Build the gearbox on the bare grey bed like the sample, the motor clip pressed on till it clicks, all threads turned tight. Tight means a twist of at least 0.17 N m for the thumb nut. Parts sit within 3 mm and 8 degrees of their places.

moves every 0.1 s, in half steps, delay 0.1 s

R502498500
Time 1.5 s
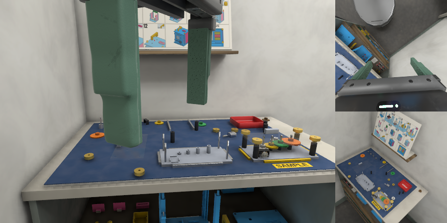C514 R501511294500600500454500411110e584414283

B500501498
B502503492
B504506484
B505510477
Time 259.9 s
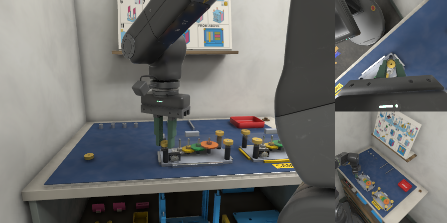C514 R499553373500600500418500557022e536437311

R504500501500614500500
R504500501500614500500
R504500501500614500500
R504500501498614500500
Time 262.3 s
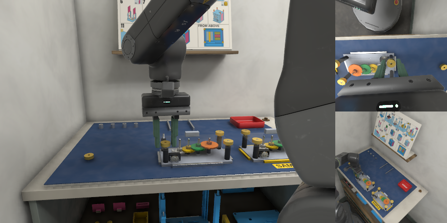C514 R499553373500600500404500474030e536437311

R500498500500388500500
R500500500500386500500
R502500500500386500500
R502500498500386500500
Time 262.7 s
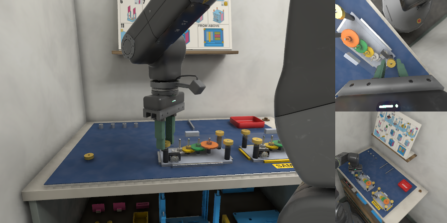C514 R499553373500600500455500410030e536437311

R502498498500386500500
R500498500500386500500
R500500500500386502500
R502500500500386500500
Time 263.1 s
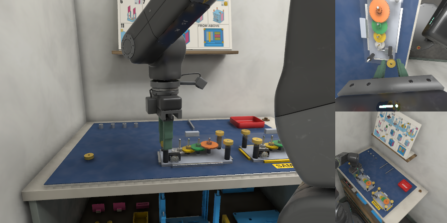C514 R499553373500600500538500407030e536437311

R502500500500386500500
R502500498500386500500
R502500498500386500500
R502498500500386500500
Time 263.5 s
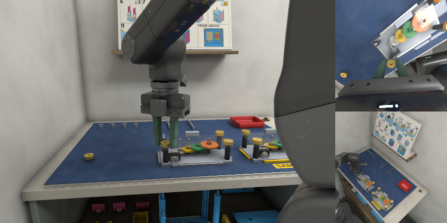C514 R499553373500600500594500467030e536437312

R500498500500394502485
R500500500500432502500
R502500498500482500500
R502500500500542500500
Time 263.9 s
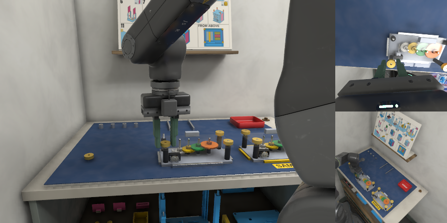C514 R499553373500600500596500527023e536437311

R502500498500588500500
R502500500500610500500
R502500500500614500491
R502500500500614498500
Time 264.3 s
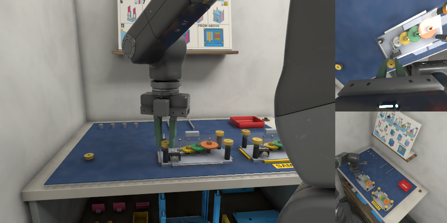C514 R499553373500600500593500464022e536437311

R502500500500614500500
R500500500500614500500
R500500500500614500500
R500500500500614500500
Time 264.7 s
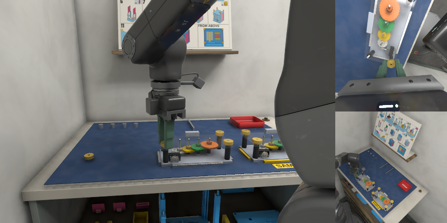C514 R499553373500600500535500406022e536437311

R500500500500614500500
R500500500500614500500
R500500500500614500500
R500500500500614500500
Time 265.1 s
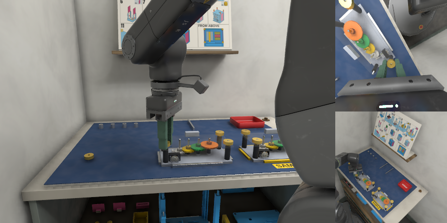C514 R499553373500600500453500412022e536437311

R502500502500614500500
R502500502500614500500
R502500502500614500500
R502500502500612500500
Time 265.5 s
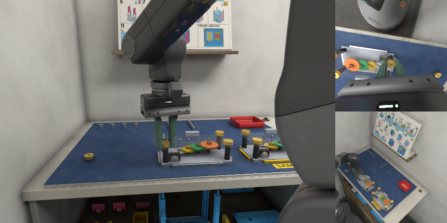C514 R499553373500600500403500476022e536437311

R502500502500612500500
R502500502500614500500
R502500502500614500500
R502500502500614500500
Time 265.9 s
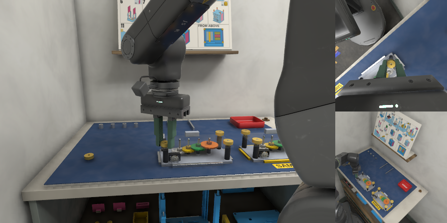C514 R499553373500600500418500557022e536437311

R504500501500614500500
R504500501500614500500
R504500501500614500500
R504500501500614500500
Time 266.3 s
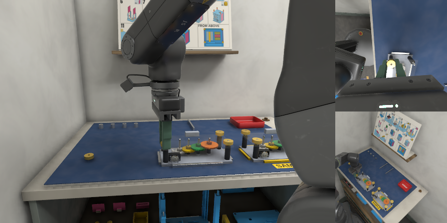C514 R499553373500600500488500599022e536437311

R504500501500606500500
R504500501500568500500
hold
R504500501500504500500
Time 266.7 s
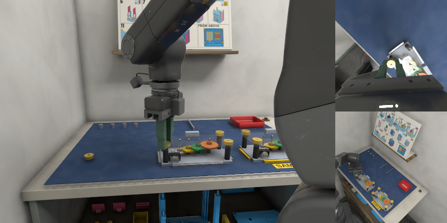C514 R499553373500600500547500588022e536437311

hold
R504498501500500500510
R504498501500500500508
R504500501500494500500
R504500501500454500500
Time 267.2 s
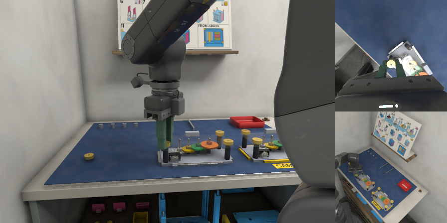C514 R499553373500600500548500588022e536437311

R504500501500410500500
R502498498500390500500
R500498498500386500500
R500500498500386500500
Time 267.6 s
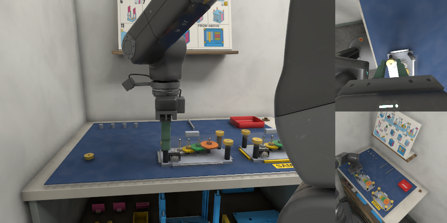C514 R499553373500600500486500599030e536437311

R500500500500386500500
R502500500500386500500
R502500500500388500500
R502500498500388500500
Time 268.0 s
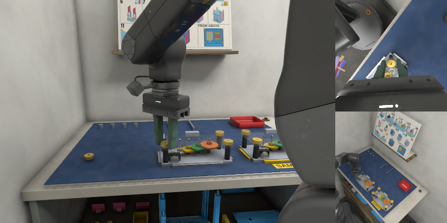C514 R499554373500600500416500555030e536437311

R500498498500386500500
R500498500500386500500
R502500500500386500500
R502500500500386500500
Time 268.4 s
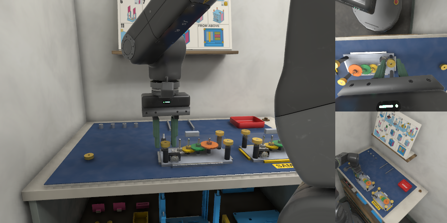C514 R499553373500600500403500474030e536437311

R502498500500386500500
R500498500500386500500
R500500498500386500500
R502500498500386500500
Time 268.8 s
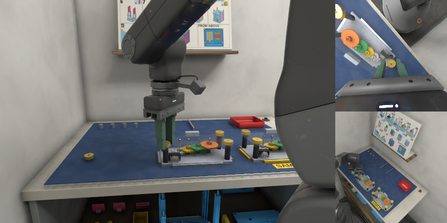C514 R499553373500600500456500410030e536437311

R502500500500386500500
R502500500500386500500
R502500500500386500500
R502498498500388500500
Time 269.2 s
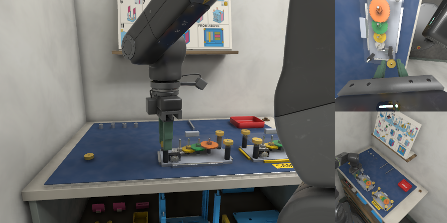C514 R499554373500600500538500407030e536437312

R500498498500388500500
R500500500500386500500
R502500500500386500500
R502500500500386500500
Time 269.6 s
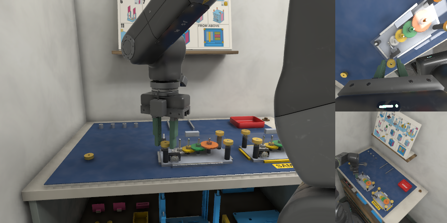C514 R499554373500600500594500467030e536437312

R502498498500394500485
R500498498500432502500
R500500500500480502500
R502500500500540500500
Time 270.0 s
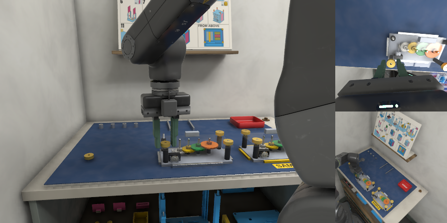C514 R499553373500600500596500527030e536437311

R502500500500588500500
R502498498500610500500
R502498498500614498500
R502498500500614500491
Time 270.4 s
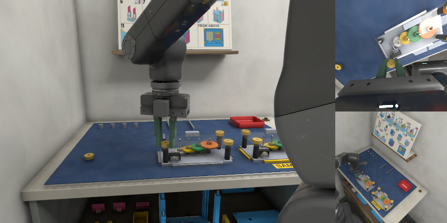C514 R499554373500600500593500465022e536437311

R502498500500614500500
R500500500500614500500
R500500500500614500500
R500498500500614500500
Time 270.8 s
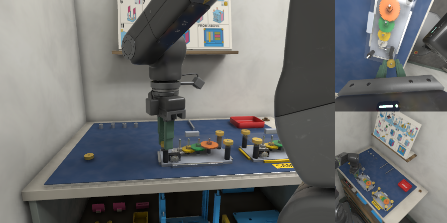C514 R499554373500600500535500406022e536437311

R500498500500614500500
R502498500500614500500
R502500500500614500500
R502500500500614500500
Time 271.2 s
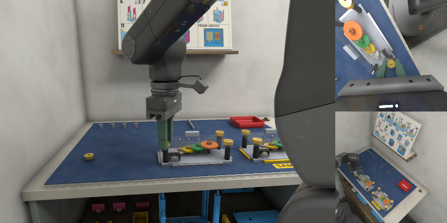C514 R499554373500600500453500412022e536437311

R502500500500614500500
R502498500500614500500
R502498502500614500500
R502498502500614500500
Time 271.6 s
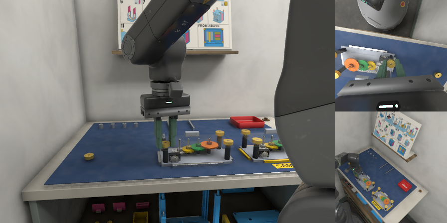C514 R499554373500600500403500476022e536437311

R502500502500614500500
R502500500500614500500
R502500500500612500500
R504500501500612500500
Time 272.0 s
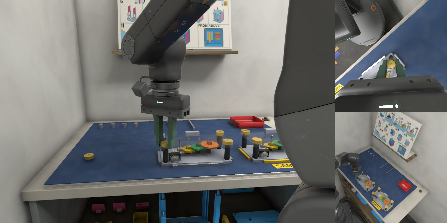C514 R499554373500600500418500557022e536437312

R504500501500614500500
R504500501500614500500
R504500501500614500500
R504500501500614500500
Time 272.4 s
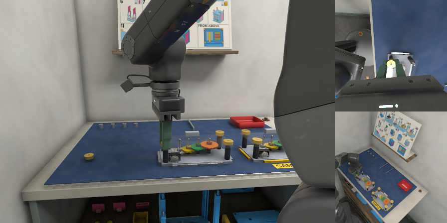C514 R499554373500600500488500599022e536437311

R504500501500606500500
R504498501500568500500
hold
hold
